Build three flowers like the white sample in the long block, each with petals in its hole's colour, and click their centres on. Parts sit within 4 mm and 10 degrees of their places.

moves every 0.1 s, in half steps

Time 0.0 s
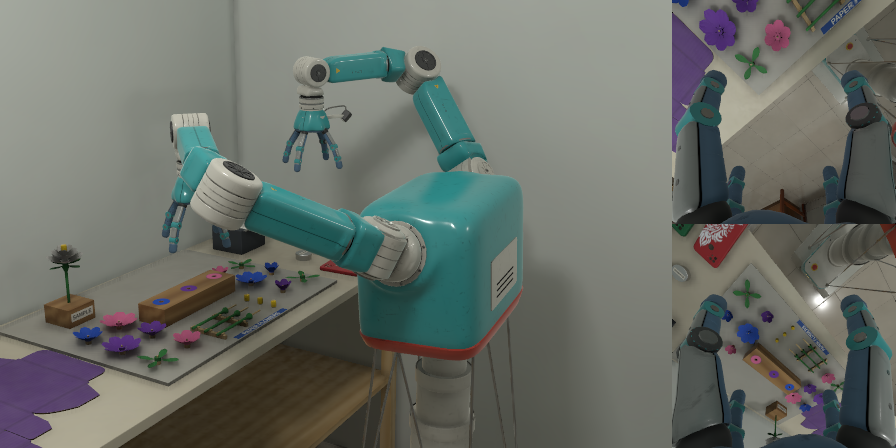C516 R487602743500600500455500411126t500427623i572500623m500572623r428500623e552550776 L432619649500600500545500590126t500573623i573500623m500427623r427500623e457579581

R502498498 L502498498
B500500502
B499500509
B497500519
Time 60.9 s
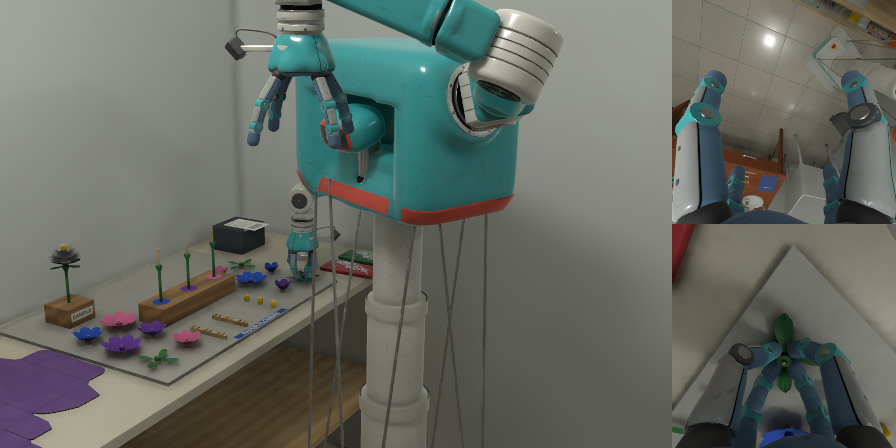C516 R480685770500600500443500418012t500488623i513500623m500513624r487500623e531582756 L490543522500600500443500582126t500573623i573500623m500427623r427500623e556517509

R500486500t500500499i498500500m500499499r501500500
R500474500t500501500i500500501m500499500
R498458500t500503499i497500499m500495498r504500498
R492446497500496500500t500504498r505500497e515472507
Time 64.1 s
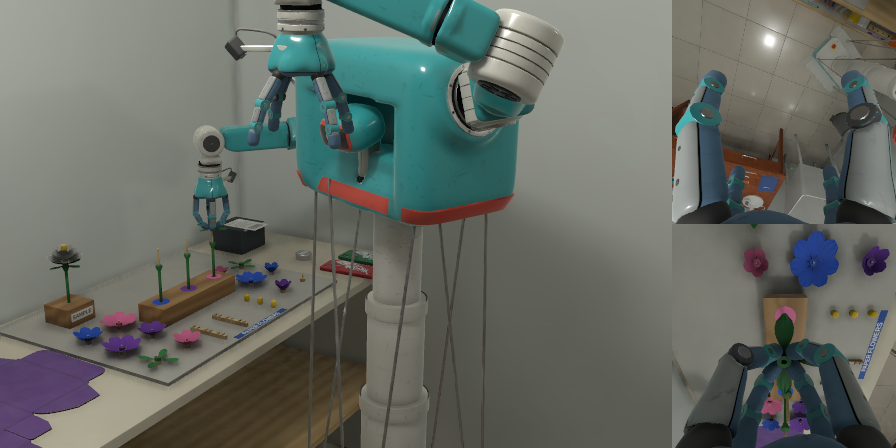C516 R425644750500600500526500403010t500489623i512500622m500512623r488500623e494584769 L490543522500600500443500582126t500573623i573500623m500427623r427500623e556517509

R500504500
hold
hold
R502508500
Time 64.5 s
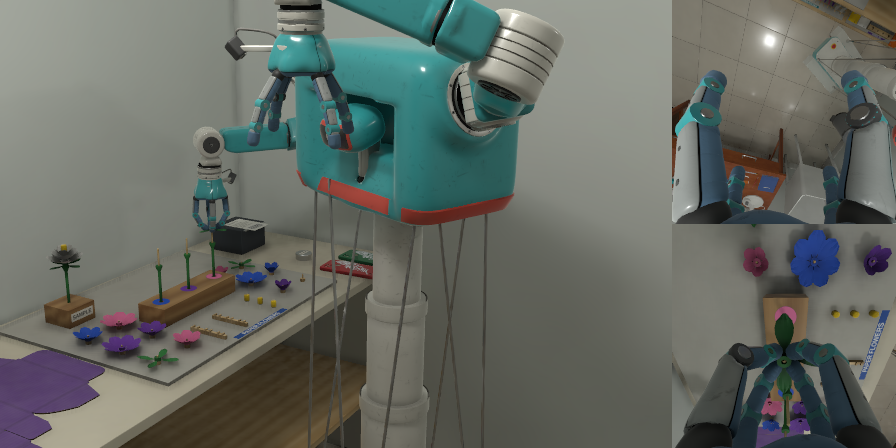C516 R425645750500600500526500403010t500489623i512500622m500512623r488500623e494584769 L490543522500600500443500582126t500573623i573500623m500427623r427500623e556517509

R500516500
R500524500
R500526500
R500524500e502516490
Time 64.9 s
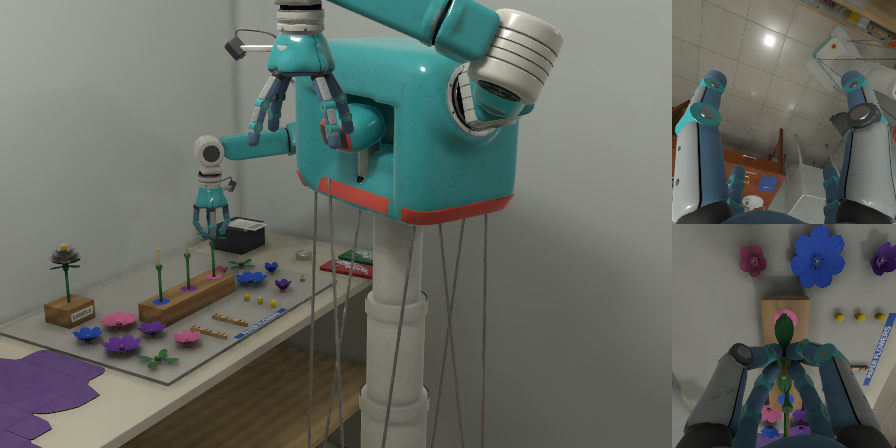C516 R424651749500600500526500403010t500489623i512500622m500512623r488500623e494586768 L490543522500600500443500582126t500573623i573500623m500427623r427500623e556517509

R500518500
R500510500
R502502500
hold
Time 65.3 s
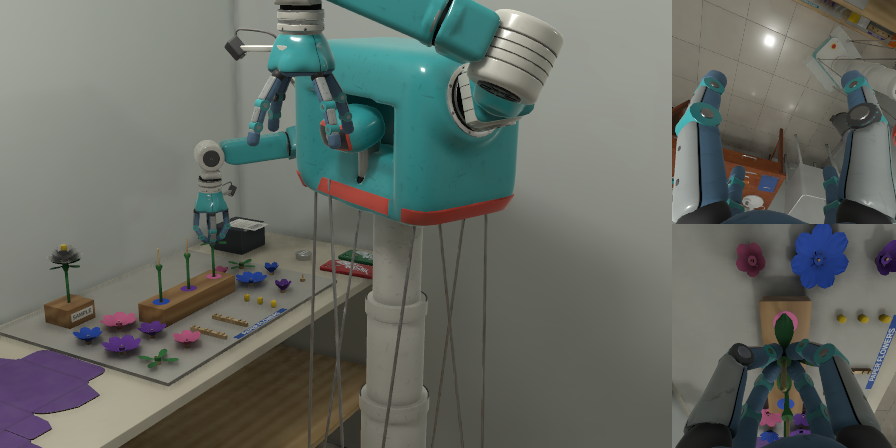C516 R424653749500600500526500403010t500489623i512500622m500512623r488500623e494588766 L490543522500600500443500582126t500573623i573500623m500427623r427500623e556517509

hold
Rt500502499i497500499m500496498
Rt500501500i499500500m500499500r501500500
Rt500499500i501500500m500501500r499500500
Rt500498500i502500500m500502500r498500500
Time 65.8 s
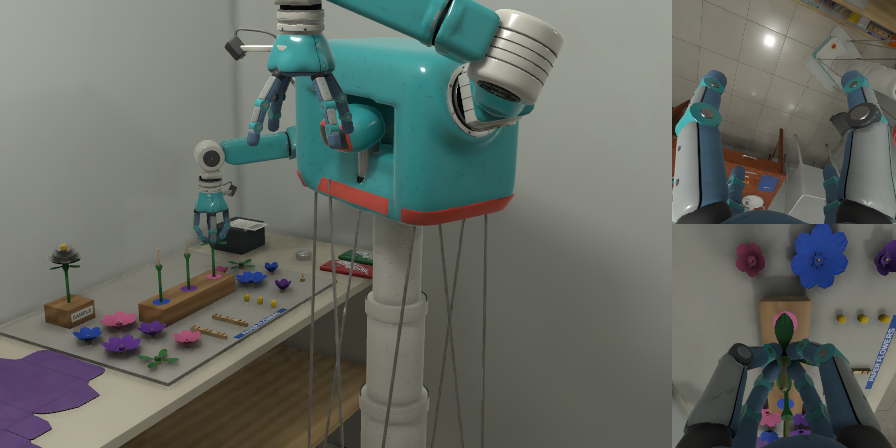C516 R425653749500600500526500403012t500488623i513500623m500513623r487500623e494588766 L490543522500600500443500582126t500573623i573500623m500427623r427500623e556517509

Rt500497500i504500500m500503500r496500500
Rt500496500i505500500m500504500r495500500
Rt500494500i505500500m500505500r495500500
Rr496500500
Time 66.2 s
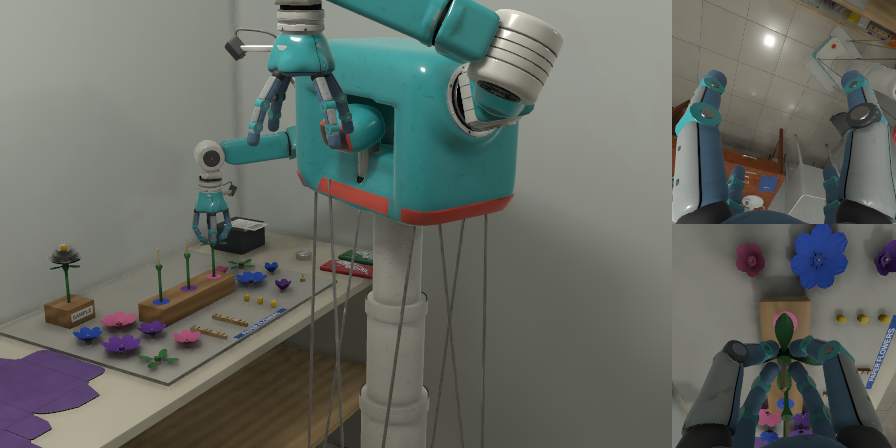C516 R425653749500600500526500403020t500483623i517500623m500517623r483500623e494588766 L490543522500600500443500582126t500573623i573500623m500427623r427500623e556517509

Rm500503500
hold
R500496500
R500484500i501500500
R500470500
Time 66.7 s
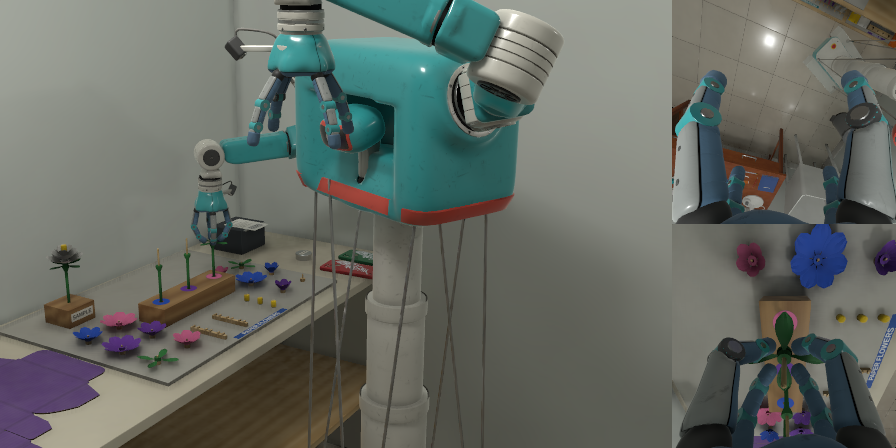C516 R424652749500600500526500403026t500480623i519500623m500519623r481500623e494587767 L490543522500600500443500582126t500573623i573500623m500427623r427500623e556517509

R500454500
R500440498
R499430496
R492430488
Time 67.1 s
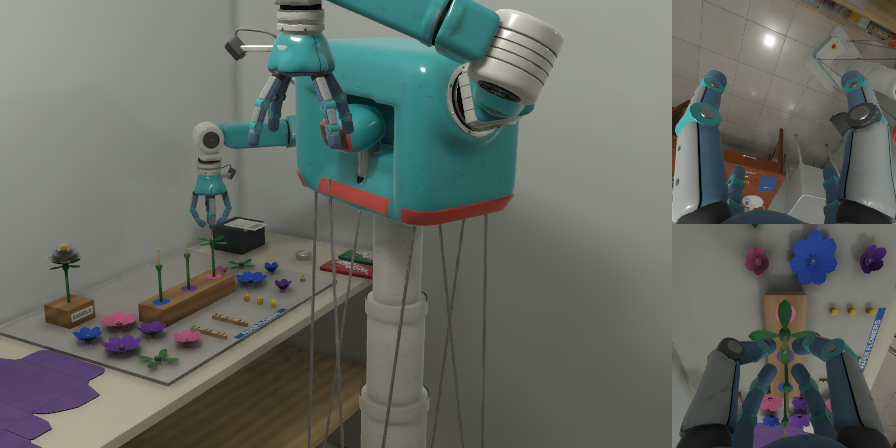C516 R424640749500600500526500403026t500480623i520500623m500519623r481500623e494583770 L490543522500600500443500582126t500573623i573500623m500427623r427500623e556517509

R468446462e456502499
R446468434500502500500
R434484422500504500500
R431494417498504500500e402510477
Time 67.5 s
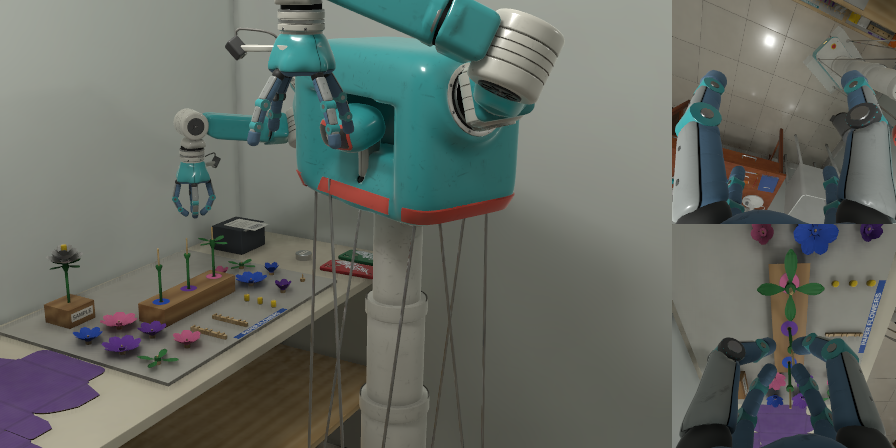C516 R414632737500600501525500403026t500480623i520500623m500519623r481500623e479585768 L490543522500600500443500582126t500573623i573500623m500427623r427500623e556517509

R431498417498504500500e401500475
R433500418
R433500418500504500500
R433504418
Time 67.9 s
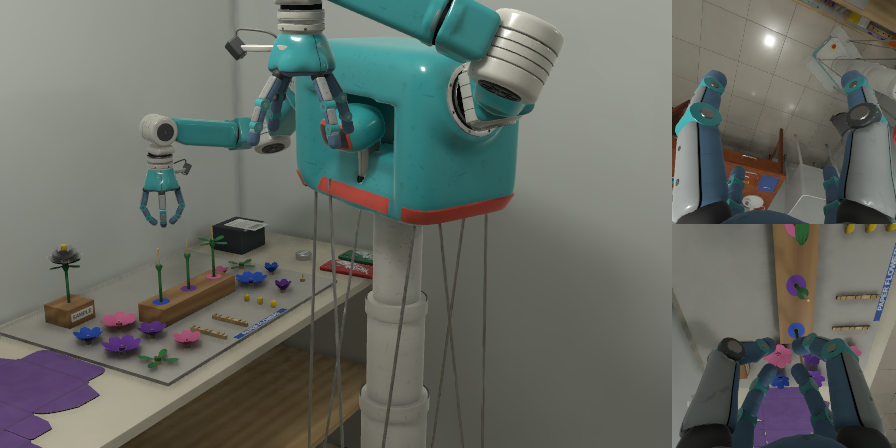C516 R399632718501600500522500402026t500480623i520500623m500519623r481500623e458586760 L490543522500600500443500582126t500573623i573500623m500427623r427500623e556517509

R434518422498504502500
R439536427498504502500
R450558437500504500500
R458576448500504500500e471536434
